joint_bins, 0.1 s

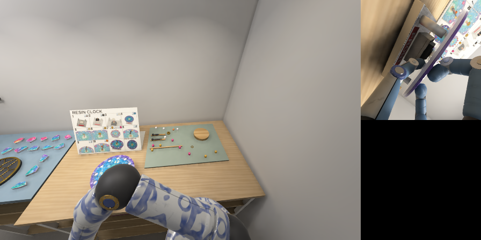R joints -66 54 28 103 82 -87 -30, 310 472 60, 93 4 -36, 36 2 93, 10, tips 0 0 147, 17 10 108, -17 10 108. Torso joints 530. Base. Camera 25 143 705, 77 -8 -64, -10 -99 0

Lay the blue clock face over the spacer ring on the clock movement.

132 125 131 129 131 134 124 32 128 128 128 128 128 128 128 128 128 128 128 128 128
